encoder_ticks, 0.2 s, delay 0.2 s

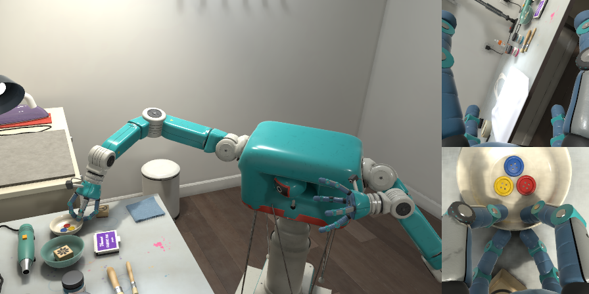R joints 23 103 -21 87 -86 53 -25, 505 -651 27, 48 -15 -86, -79 -50 -36, 22, tips 0 -19 121, 16 0 120, 0 16 120, -16 0 120. L joints 39 48 1 144 -95 53 -102, 377 109 207, 33 -94 -9, -91 -29 -29, 126, tips 0 73 123, 73 0 123, 0 -73 123, -73 0 123. Torso joints 213. Camera 1350 125 807, -86 -29 -42, -35 94 5
2308,3222,1814,3032,1068,2654,1759,22,0,-19,121,16,0,120,0,16,120,-16,0,120,2492,2598,2061,3687,971,2652,892,126,0,73,123,73,0,123,0,-73,123,-73,0,123,213

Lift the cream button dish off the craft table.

2311,3217,1811,3032,1061,2654,1761,31,0,-23,123,23,0,123,0,22,123,-22,0,123,2492,2598,2061,3687,971,2652,892,126,0,73,123,73,0,123,0,-73,123,-73,0,123,213
